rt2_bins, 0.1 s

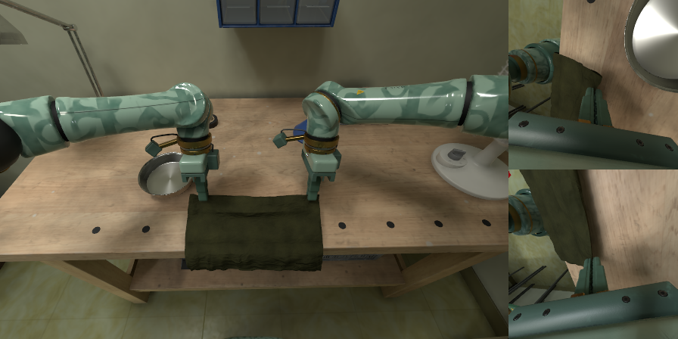R 436 -138 942, -32 0 -95, 95 1 -32, 2. L 434 122 941, -32 -1 -95, 95 1 -32, 2. Base. Head 0 50. Camera 136 0 1390, 64 0 -77, 0 -100 0

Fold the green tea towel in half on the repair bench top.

0 137 128 124 128 131 128 255 137 128 123 128 131 128 254 128 128 128 128 128
